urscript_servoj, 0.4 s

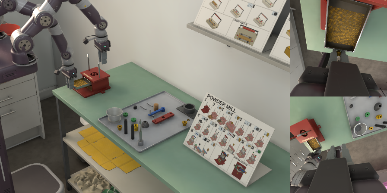R joints 15 47 -18 114 0 36 -6, 462 -301 1143, 1 0 -100, -16 -99 0, 23. L joints -41 50 51 57 -1 21 42, 365 -78 912, 0 0 -100, 0 -100 0, 15. Torso joints 912. Base. Camera -760 -2186 2276, 54 66 -52, 78 -63 0
servoj([0.2705, 0.8219, -0.3095, 1.9945, -0.0021, 0.6234, -0.1046]) # right
rq_move(191) # right
servoj([-0.7229, 0.8661, 0.8939, 1.0026, -0.0148, 0.3752, 0.7393]) # left
rq_move(215) # left
set_torso([0.912])
set_base([0.000, 0.000, 0.0000])

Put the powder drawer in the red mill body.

servoj([-0.7105, 0.8875, 0.8749, 0.9808, -0.0188, 0.3936, 0.7302]) # left
rq_move(255) # left
